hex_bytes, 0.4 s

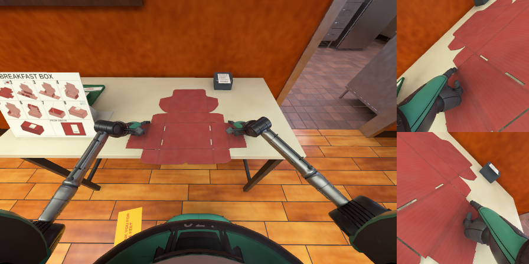R 194 563 402, 1 100 -4, -12 4 99, 0, tips 26 83 87, 25 145 96, 6 40 64, -10 38 58, -21 38 55. L -297 563 400, 1 100 -4, -10 -4 -99, 0, tips 26 -84 88, 31 -144 96, 5 -40 64, -10 -38 58, -21 -38 54. Base. Head 0 48. Camera 1349, 0 79 62, 100 0 0

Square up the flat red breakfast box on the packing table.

7335CE82880E8107F7FFF80080080084F82A7D68008008008008008008008008009449F581C800800800FFF8008008007677FE800800800800800800800800800800800800800800800
